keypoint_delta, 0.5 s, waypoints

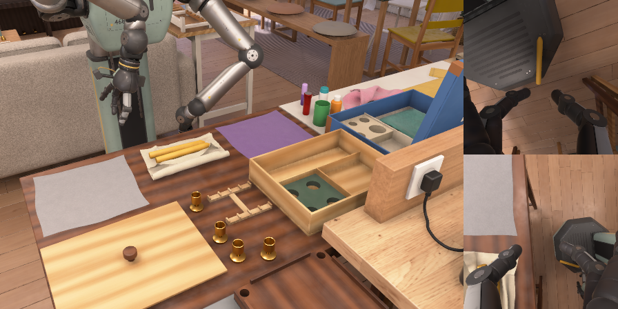R -347 600 1131, -30 94 -18, -50 0 86, 56, tips 0 -38 145, 23 102 129, 0 36 146, -23 102 129. L -188 1016 1471, -1 100 1, 99 1 13, 30, tips 0 25 145, 23 -102 129, 0 -23 146, -23 -103 129. Base. Camera 1505, 0 55 84, 100 0 0

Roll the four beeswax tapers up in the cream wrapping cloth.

R500500499503499496498499504t500500500i500500500m500500500r500500500 L491632499507499502499501496t500501500i500500500m500499500r500500500 B500500500
